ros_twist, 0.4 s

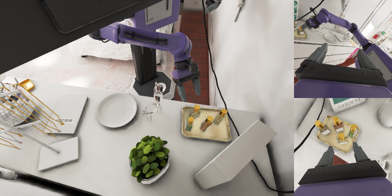R 679 -215 118, 57 -5 -82, -10 -100 0, 61. L 348 107 291, 10 -99 -7, -93 -11 35, 94. Camera 918 -541 619, -53 27 -80, 53 85 -7

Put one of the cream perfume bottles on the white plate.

right_twist: {linear: {x: 0.028, y: 0.000, z: -0.034}, angular: {x: 0.00, y: 0.00, z: 0.00}}
right_gripper: {position: 0.064}
left_twist: {linear: {x: 0.000, y: 0.000, z: 0.000}, angular: {x: 0.00, y: 0.00, z: 0.00}}
left_gripper: {position: 0.094}
